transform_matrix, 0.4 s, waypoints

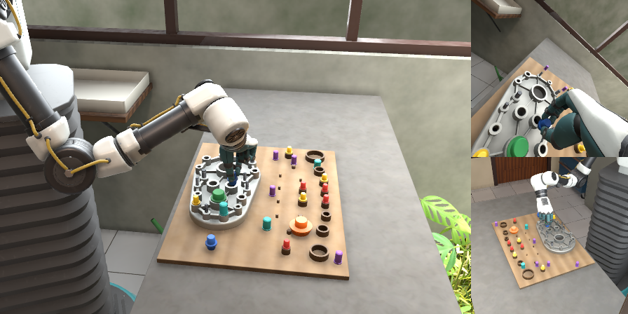R 484 -217 98, 3 4 -100, 50 86 5, 10, tips 15 32 124, 24 57 126, 6 57 125, -10 41 57, -22 41 51. Base. Camera 205 -1111 687, 26 82 -50, 95 -30 0
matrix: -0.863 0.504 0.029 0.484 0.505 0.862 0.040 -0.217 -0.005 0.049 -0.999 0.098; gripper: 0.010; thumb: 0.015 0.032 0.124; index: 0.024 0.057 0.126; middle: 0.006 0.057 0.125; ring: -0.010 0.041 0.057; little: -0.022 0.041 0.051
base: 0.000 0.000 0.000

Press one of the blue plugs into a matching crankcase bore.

matrix: -0.884 0.467 0.027 0.487 0.468 0.883 0.042 -0.202 -0.005 0.050 -0.999 0.091; gripper: 0.000; thumb: 0.017 0.046 0.120; index: 0.023 0.050 0.123; middle: 0.006 0.053 0.123; ring: -0.011 0.043 0.055; little: -0.022 0.042 0.051
